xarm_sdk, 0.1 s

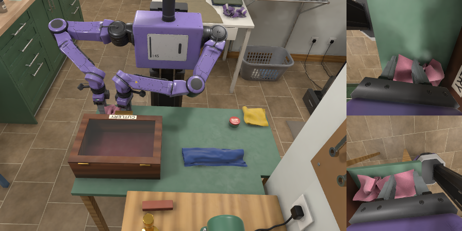R 318 -326 16, 0 0 -100, -100 -6 0, 47. L 338 -198 16, 0 0 -100, 98 -20 0, 43. Base. Camera 1200 9 931, -68 2 -73, -1 100 4
right.set_servo_cartesian([318.0, -325.7, 15.7, -179.8, 0.0, -86.5])
right.set_gripper_position(424)
left.set_servo_cartesian([338.2, -198.1, 15.8, -179.8, -0.1, 78.3])
left.set_gripper_position(387)
base.move(0.0, 0.0, 0.0)

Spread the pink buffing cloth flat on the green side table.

right.set_servo_cartesian([318.0, -325.7, 15.6, -179.8, 0.0, -86.5])
left.set_servo_cartesian([340.3, -197.8, 15.6, -179.8, -0.1, 76.2])
left.set_gripper_position(347)
